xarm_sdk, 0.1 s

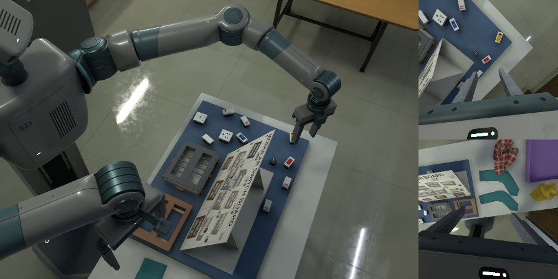R 595 -77 1279, 0 0 -100, 0 -100 0, 128. L 663 594 1025, -1 0 -100, 42 91 -1, 60. Base. Camera 892 -219 2133, -35 44 -83, 76 65 3
right.set_servo_cartesian([594.7, -77.3, 1278.9, 179.9, 0.1, 0.0])
right.set_gripper_position(850)
left.set_servo_cartesian([662.6, 594.4, 1024.6, -179.6, -0.3, 155.4])
left.set_gripper_position(399)
base.move(0.0, 0.0, 0.0)

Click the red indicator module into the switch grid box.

right.set_servo_cartesian([594.6, -77.5, 1278.9, 179.8, 0.1, 0.0])
left.set_servo_cartesian([660.2, 593.5, 958.0, -180.0, -0.1, 173.9])
base.move(0.1, -0.1, 0.0)
